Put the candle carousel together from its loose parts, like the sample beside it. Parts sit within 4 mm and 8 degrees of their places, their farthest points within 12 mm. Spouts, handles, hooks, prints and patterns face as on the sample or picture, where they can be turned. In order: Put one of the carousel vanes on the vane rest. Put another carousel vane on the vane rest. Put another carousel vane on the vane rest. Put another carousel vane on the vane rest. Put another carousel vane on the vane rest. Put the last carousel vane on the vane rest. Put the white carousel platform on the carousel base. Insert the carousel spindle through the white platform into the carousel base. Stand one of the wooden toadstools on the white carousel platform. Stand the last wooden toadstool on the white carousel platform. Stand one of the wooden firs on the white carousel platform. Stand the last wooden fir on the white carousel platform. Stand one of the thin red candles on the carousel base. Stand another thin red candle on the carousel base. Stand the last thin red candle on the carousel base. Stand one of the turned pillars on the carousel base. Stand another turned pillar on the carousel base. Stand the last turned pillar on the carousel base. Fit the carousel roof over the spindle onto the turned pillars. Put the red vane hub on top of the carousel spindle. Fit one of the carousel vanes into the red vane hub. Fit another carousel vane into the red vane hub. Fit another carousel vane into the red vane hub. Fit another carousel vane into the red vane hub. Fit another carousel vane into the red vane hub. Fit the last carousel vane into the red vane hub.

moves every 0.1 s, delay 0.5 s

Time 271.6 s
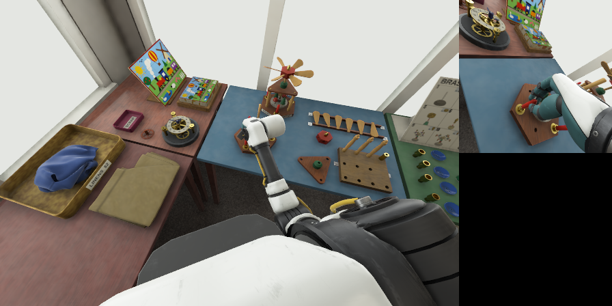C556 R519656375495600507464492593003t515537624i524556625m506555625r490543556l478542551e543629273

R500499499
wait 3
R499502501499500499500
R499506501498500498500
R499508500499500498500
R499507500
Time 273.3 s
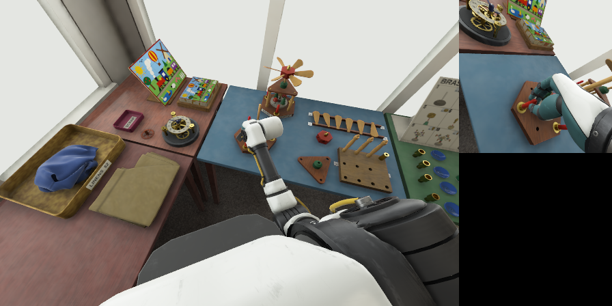C556 R519660375498600506464494593003t515537624i523556625m506555625r490543556l478542551e542629273

R500510498
hold
hold
hold
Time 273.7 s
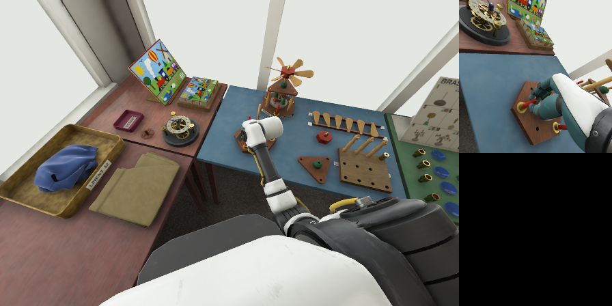C556 R519660375498600506465494593003t515537624i524556625m507555625r490543556l478542551e542629273

hold
R499501499
R499498500t501515495i498492497m500493497
R499498500t500505499i499497499m500497499
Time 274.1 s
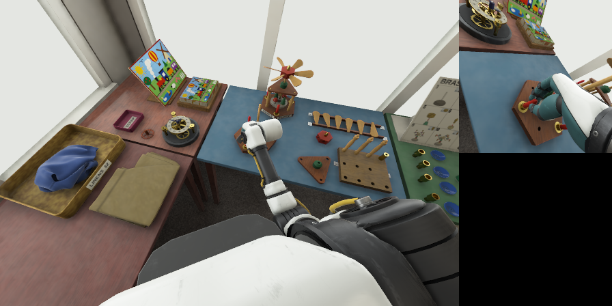C556 R519662375498600506464493593003t514537624i523556624m506555625r490543556l478542551e542629273

Rt500499500i500501500m500501500
Rt500497500i500503500m500503500
Rt500496500i500505500m500505500
Rt500489500i501512500m500514500r500498504l500499504
Rt501491500i500512500m500515499l500499503
Ri500506501m500508500r500498507l501498506
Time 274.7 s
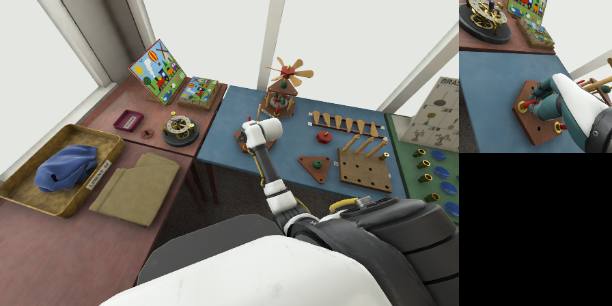C556 R519662375498600506464494593004t514537624i523556625m506555625r490543556l478542551e542629273

Rm500501500r500500504l500500503
Rr500500504l500500503
R499496499l500500502
R499488499m500499500r500500502
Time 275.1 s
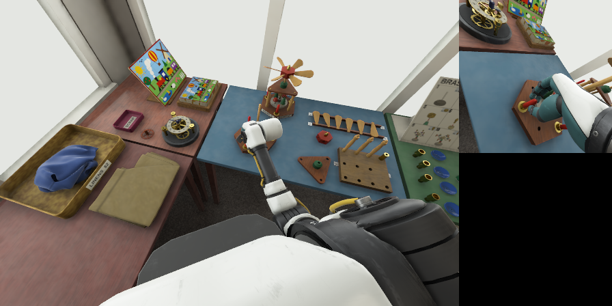C556 R519662375498600505464494593016t514531624i524562625m506562625r490543557l478541552e542629273

R499480500r500500502
R500478500l501500501
R500480500r500499501
R499487499
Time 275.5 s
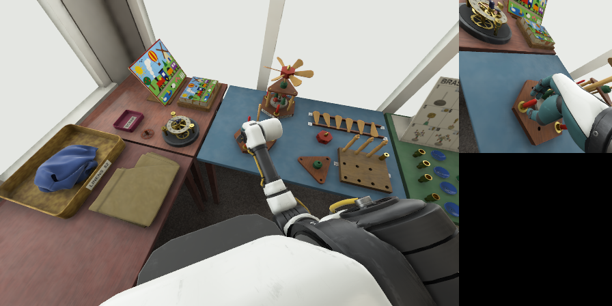C556 R519662375498600505464494593029t515525624i524569626m506569625r490541563l478540557e542629273

Rl500499501
hold
hold
R513489496501507499500t500502500i500497499
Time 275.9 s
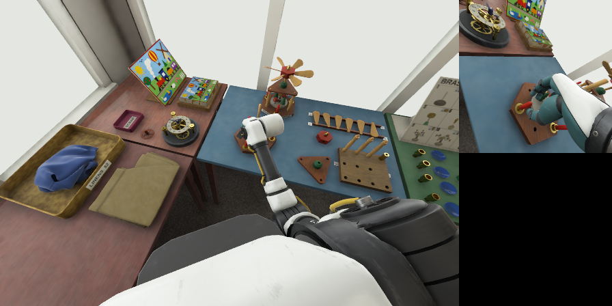C556 R519656375498600506464494593029t515525624i524568626m506568625r490541565l478540559e542629274

R528480492501514499500t501507499i500495499m500497499r500500498l500501498
R541479492501519499500t500502500i500498500m500499500r499500500l500500499
R549483495500522499500t500506498i499496499m500497499r500500499l500500499
R553487498499523498500t499500500i499500500m500500501r500500501l501500501
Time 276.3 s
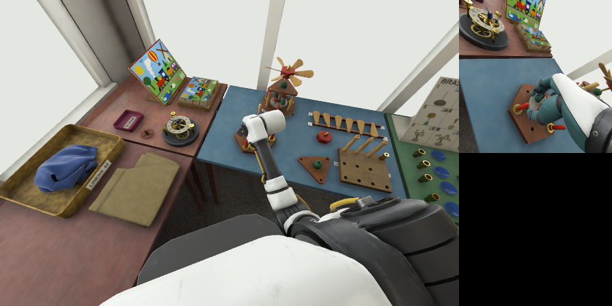C556 R519653375498600505464494593029t515525624i524568626m506568625r490540566l479539560e542629275

R554489500499523498500t500498501i500502500
R552492501499522498500
R553492502499522498500t500498501
R553493501499522498500
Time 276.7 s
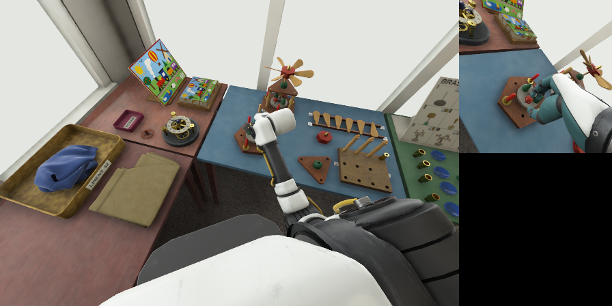C556 R535646372501600507489493599021t515529624i524565625m506566625r490540565l478539559e554628272

R554492501499523498500
R554493501500522498500
R554493500500522498500
R553493500500522499500
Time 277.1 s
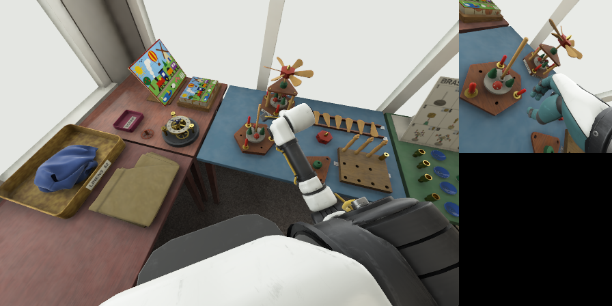C556 R559643372505600504522495597024t515527624i523566625m506567625r490540566l479539560e572622273

R554493500500523499500
R554493499501522498500
R553493498502522498500
R554493497502522499500
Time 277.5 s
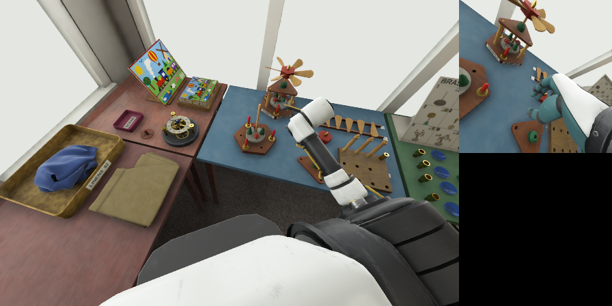C556 R580641373508600502549495587024t515527625i524567625m506567625r490540566l479539560e584614274

R553495496502522500500
R551496495503521500500
R548498494503520500500
R537501494502515500500
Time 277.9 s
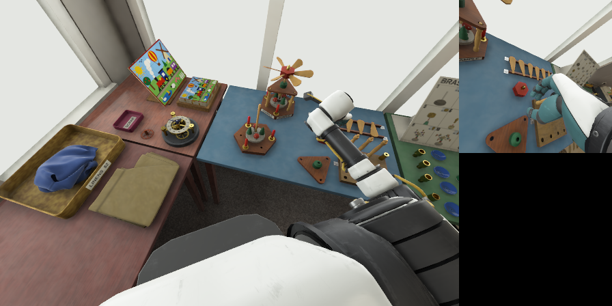C556 R603638372509600500575493566024t515527625i524567625m506567625r490540566l479539560e596603276

R526502495502511500500
R516502496502507500500
R509501497501504499500
R504500498500502499500
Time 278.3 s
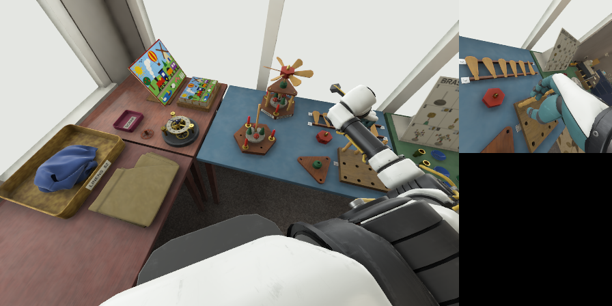C556 R626637371509600501592492539024t515527625i524567625m506567625r490540566l479539560e602593278

hold
hold
hold
hold
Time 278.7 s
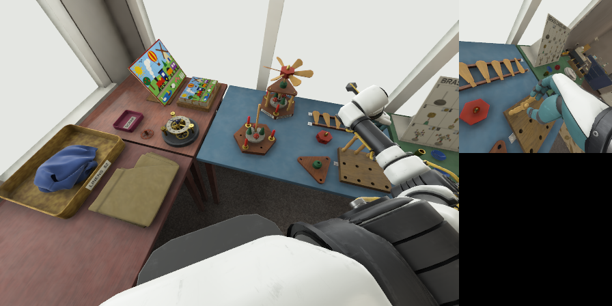C556 R637639369508600502597492524024t515527625i524567625m506567625r490540566l479539560e603591279

hold
R498498499
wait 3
R498507500
R497517500501500500500
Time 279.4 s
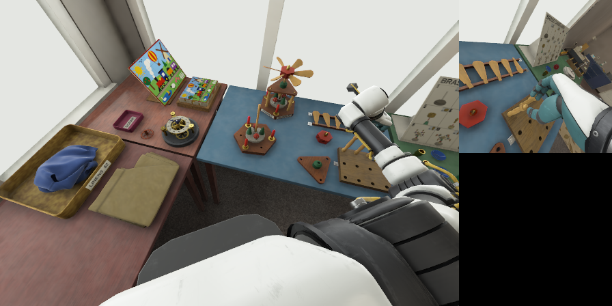C556 R637639369509600502597491523024t515527625i524567625m506567625r490540566l479539560e603592280

R497519500
R499515500
R499508499
hold
hold
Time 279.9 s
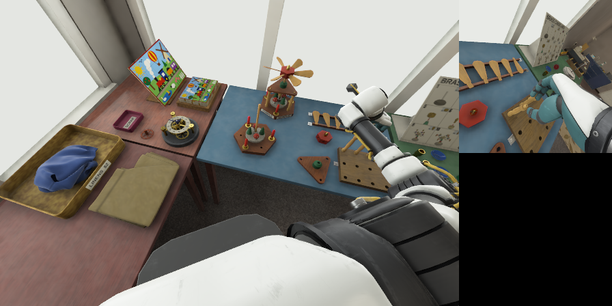C556 R637640369509600502597491523024t515527625i524567625m506567625r490540566l479539560e602593280

Rt500506500i500496500m500495500
hold
Rt500506500i500496500m500495500
Rt500505500i500496500m500495500
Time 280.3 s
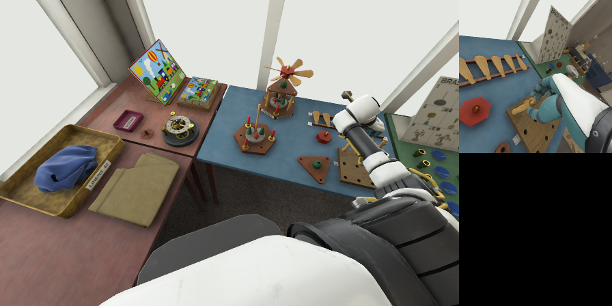C556 R637647369508600502597491523024t515527625i524567625m506567625r490540566l479539560e598598280

Rt500505500i500496500m500495500
Rt500505500i500496500m500494500
Rt500502499i500496500m500499499
Rt500500499i500496500m500500499
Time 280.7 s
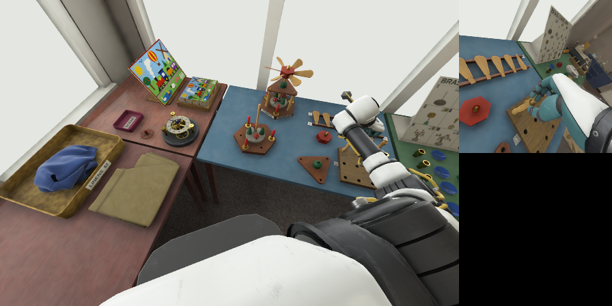C556 R637647369509600503597491523016t515532625i524563625m506562626r490540566l479539560e598598280

Ri500495500
Rt500503500i500499500m500498500
Rt500508498i499499499m500496499r500500499l500500499
Rt500507498m500497499r500500497l500500497
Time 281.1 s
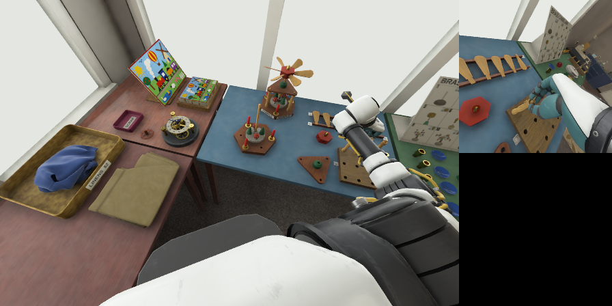C556 R637647369509600503597491523007t515537625i524559625m506558626r490540566l479539560e598598280

R499498499t500506498m500496498
R499492500i500498499r500500497l501500497
R499486500r500500497
R499484499l500500498
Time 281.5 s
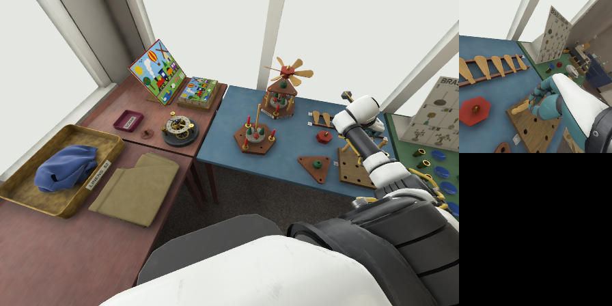C556 R637647369509600503597491523005t515537625i524556626m506558626r490540566l479539560e598598280

R499485499r500500497l500500498
R499490499
Rr500501498l500501498
hold
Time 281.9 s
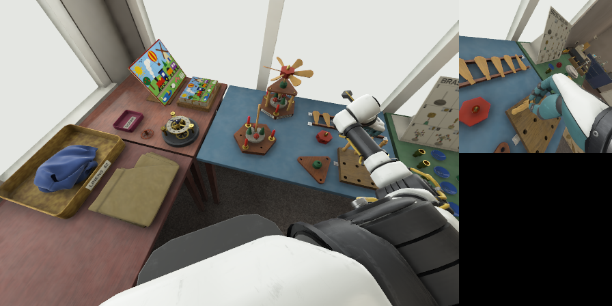C556 R637645369509600503597491523004t515538624i524556625m506558626r490540562l479539556e599596280

hold
R486492506499492500500r500501499l500501499
R472488513497483500500
R461488518497477500500
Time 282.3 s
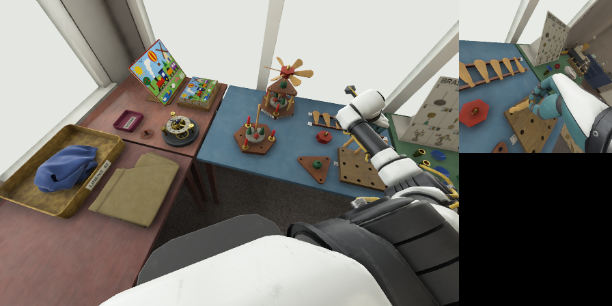C556 R637641369509600503597491523003t515539624i524556625m506558626r490540559l479540553e601594280

R454491520497474501500
R452493520497473501500
R451496520498472501500
R451497519499472501500
R451497518499473501500t501506498r499501499
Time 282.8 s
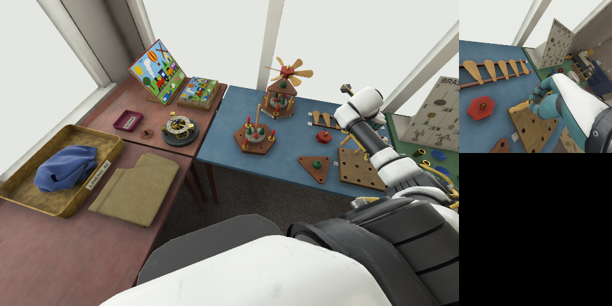C556 R629639373508600501592492539003t515539624i524556625m506558625r490541558l478541552e600595280

R451498517499473500500
R450498517499472500500
R450499517500472501500t500505499
R451499516501473501500
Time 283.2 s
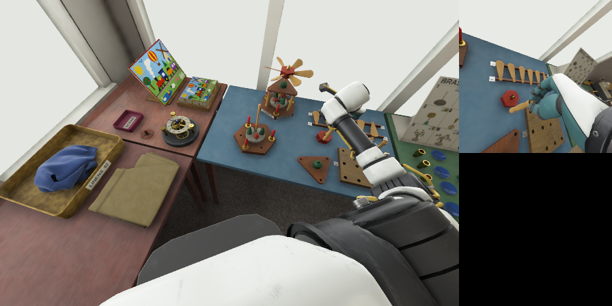C556 R609637382507600500569495572003t515539624i524556625m506558626r490541558l478541552e594601283

R451500515501473500500t500506498i499497499m500495498
R451500515501472500500
R451501514501472500500t500505498
R451502514502473500500t500506498
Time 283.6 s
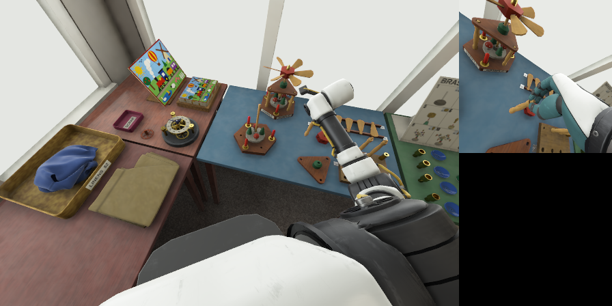C556 R591637388506600501539496592003t516539624i524556625m506558626r490542557l478541552e587606286

R454503513503475500500t500505499
R459504511503476500500
R469505508502481499500t500506498
R478505505502487499500
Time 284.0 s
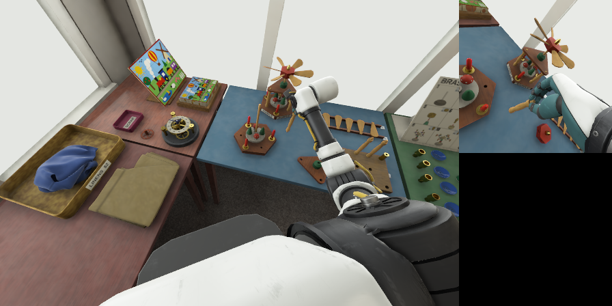C556 R570637396505600504500496600003t516539624i524556625m506558626r490542557l478541552e575610292

R486504503501492500500t500505498i500498500
R491502501501495500500
R496500500
hold
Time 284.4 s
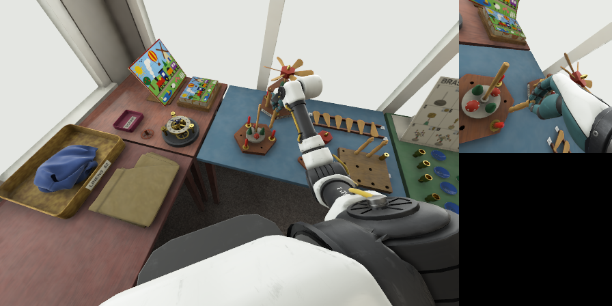C556 R551639402503600509463493593003t515539624i523556625m506557626r490542557l478541552e564612299

Rt500505499i499497499m500498499
hold
hold
Rt501506498i499496498
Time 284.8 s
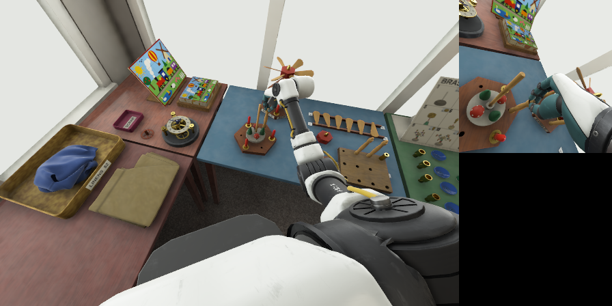C556 R544642404502599511450492586003t515539624i524556625m506557626r490542557l478541552e559611301

hold
hold
R500497498
R500497498500499500500
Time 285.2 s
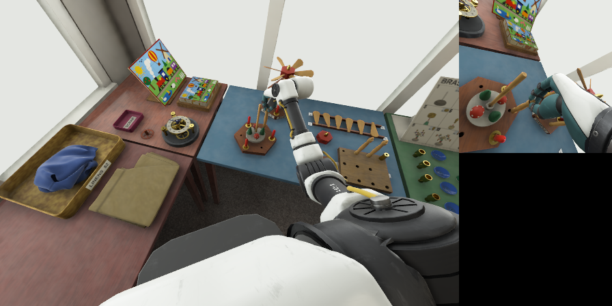C556 R544642405502599511449492586001t515540624i524556626m506555624r490542557l478541552e559611301

hold
Ri499495499
Rt501506498
Rr500501499
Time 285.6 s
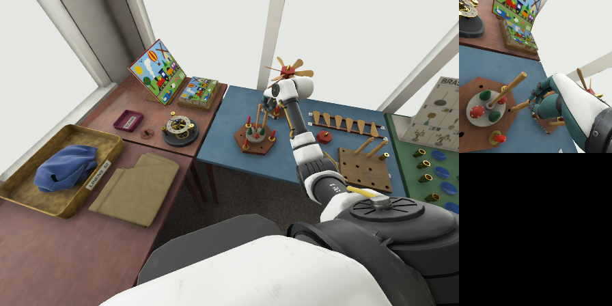C556 R544642404502599511449492586001t515540624i524556625m506555624r490542557l478541552e559611301

Rt501507498i499495498l500501499
hold
hold
R499497500499500502500m500498499
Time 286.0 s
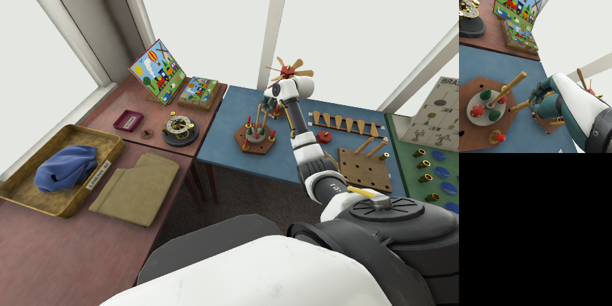C556 R544642404502599511449492585001t515540624i524556625m506555624r490542557l478541552e559611301

R499496500498500504500t502508497
R499496500498501503500i499494498
hold
hold
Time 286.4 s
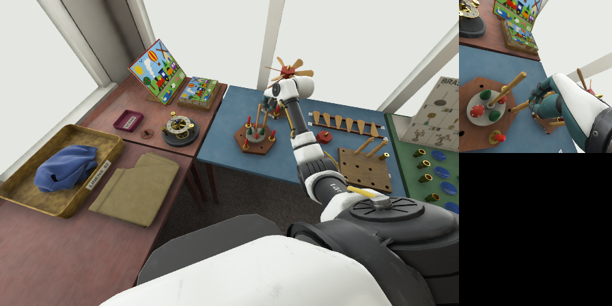C556 R544642404502599511449492585000t515540624i524556625m506555624r490543556l478542551e559611301

hold
R499501497501499500500
R498504497502499500500
R499505497502500499500
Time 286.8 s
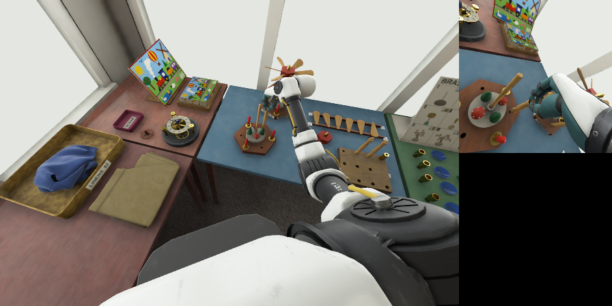C556 R544641405498600508450492586000t515540624i524556625m507555624r490543556l478542551e559610302

R499506498
R499505498
R499504499
R499503498
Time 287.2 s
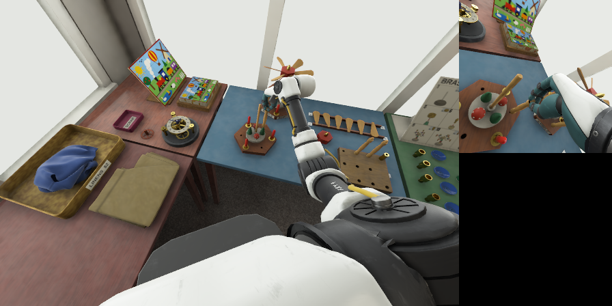C556 R544642404498600509449492586000t515540624i524556625m507555624r490543556l478542551e560610302

hold
hold
hold
R500503498
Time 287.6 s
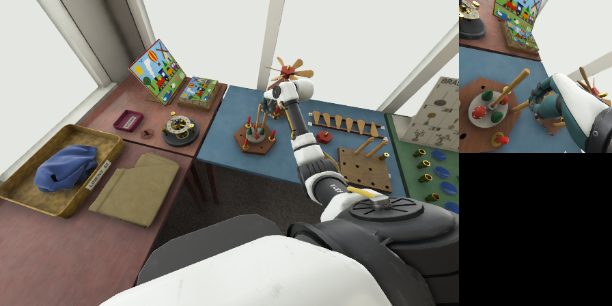C556 R543645404499599511449490586000t515540624i524556625m507555624r490543556l478542551e559612301

R500506498
R499508497
R499511496
R500511496t502508498m500499501
hold
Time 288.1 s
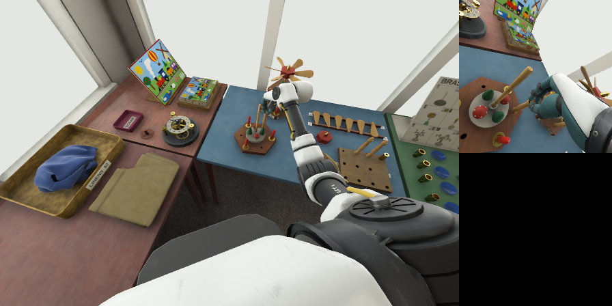C556 R543646404499599510449490586000t515540624i524556625m507555624r490543556l478542551e559612301

Rt501508498i499496499m499497500
hold
hold
R500511498
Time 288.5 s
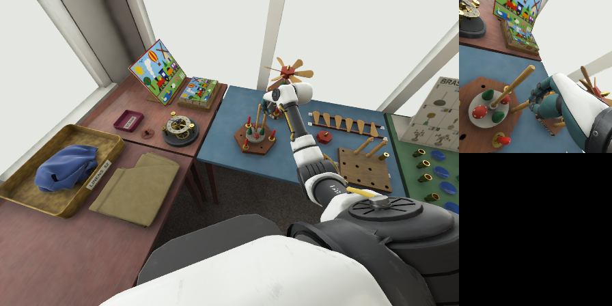C556 R543646405499599512449489585000t515540623i524555625m506555624r490543556l478542551e559612301

R500510499
R500504499
R500498499t501506498i499497499
R500497500t500502500i500499500m500499500
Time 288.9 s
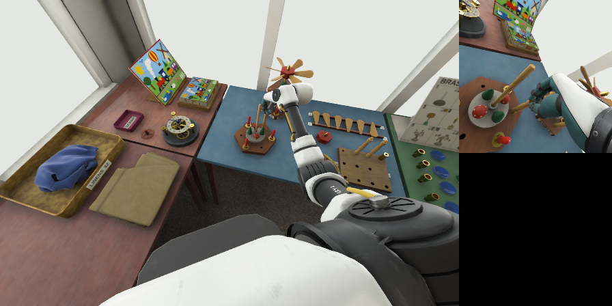C556 R544646405499599512449489585000t515541624i524555625m506555624r490543556l478542551e560612301

Rt500499500i500501500m500501500
Rt500497500i500503500m500503500
Rt500495500i500505500m500505500
Rt500487500i500512500m500512500r500498503l501498503
